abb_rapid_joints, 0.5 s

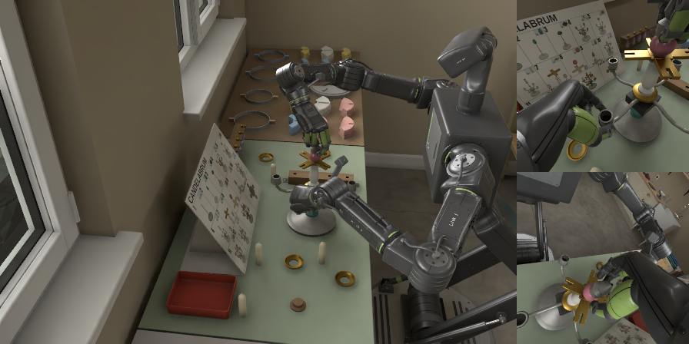R joints 100 5 -76 60 128 -97 -70, 445 59 286, 0 1 -100, -69 73 1, 40, tips 15 19 124, 24 74 126, 6 74 126, -10 40 66, -22 39 60. L joints 60 67 -56 115 93 -54 31, 447 177 161, -18 -49 -85, -93 36 -1, 12, tips 15 -28 124, 15 -65 125, 6 -45 63, -10 -42 56, -22 -41 51. Torso joints 333. Base. Camera 418 1376 1106, 12 -81 -57, -99 -14 -2
T_ROB_R: MoveAbsJ [100.1,5.4,-75.8,59.5,127.8,-96.8,-69.8], vmax, fine, tool0;
T_ROB_R: g_MoveTo 40.0;
T_ROB_R: Set_thumb [14.7,19.4,124.4];
T_ROB_R: Set_index [24.1,74.5,125.6];
T_ROB_R: Set_middle [6.0,74.3,125.7];
T_ROB_R: Set_ring [-10.3,40.4,65.7];
T_ROB_R: Set_little [-21.7,39.3,59.7];
T_ROB_L: MoveAbsJ [60.4,67.3,-56.2,115.2,92.6,-53.8,31.1], vmax, fine, tool0;
T_ROB_L: g_MoveTo 11.8;
T_ROB_L: Set_thumb [15.2,-27.8,123.8];
T_ROB_L: Set_index [15.2,-64.7,125.0];
T_ROB_L: Set_middle [6.4,-44.6,62.7];
T_ROB_L: Set_ring [-10.0,-42.5,55.9];
T_ROB_L: Set_little [-21.8,-41.5,50.9];
Set_torso [332.5];
Set_base [0.0,0.0,0.0];

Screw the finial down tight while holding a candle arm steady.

T_ROB_R: MoveAbsJ [100.0,5.9,-75.7,60.6,127.8,-96.5,-69.2], vmax, fine, tool0;
T_ROB_R: g_MoveTo 40.5;
T_ROB_R: Set_thumb [14.6,19.0,125.1];
T_ROB_R: Set_index [24.8,74.6,125.7];
T_ROB_R: Set_middle [6.0,74.3,125.8];
T_ROB_R: Set_ring [-10.4,40.4,65.8];
T_ROB_R: Set_little [-21.5,39.3,59.8];
T_ROB_L: MoveAbsJ [60.4,67.2,-56.1,115.1,92.8,-54.0,31.0], vmax, fine, tool0;
T_ROB_L: g_MoveTo 0.0;
T_ROB_L: Set_thumb [15.7,-37.1,122.0];
T_ROB_L: Set_index [16.8,-54.9,122.5];
T_ROB_L: Set_middle [6.4,-44.5,62.5];
T_ROB_L: Set_ring [-10.1,-42.2,56.2];
T_ROB_L: Set_little [-21.4,-41.5,50.8];
